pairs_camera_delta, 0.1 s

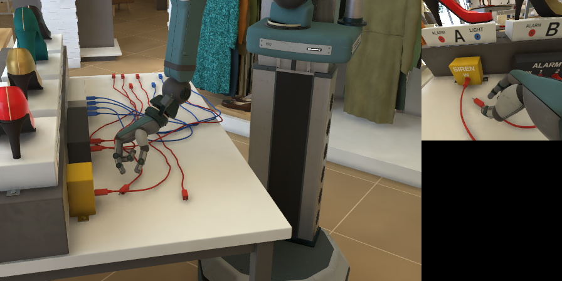R -198 68 1268, 2 95 -32, -99 6 10, 11, tips 15 29 124, 16 65 125, 6 43 74. Base. Camera 628, 2 -91 -41

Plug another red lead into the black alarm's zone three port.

position x=+3 y=+1 z=-4 rotation rx=-2.7 ry=+3.9 rz=-1.4 grip=+1 thumb thumb_x=+0 thumb_y=+0 thumb_z=+0 index index_x=+0 index_y=+0 index_z=+0 middle middle_x=+0 middle_y=+0 middle_z=+0 | base forward=+0 left=+0 turn_left=+0.0
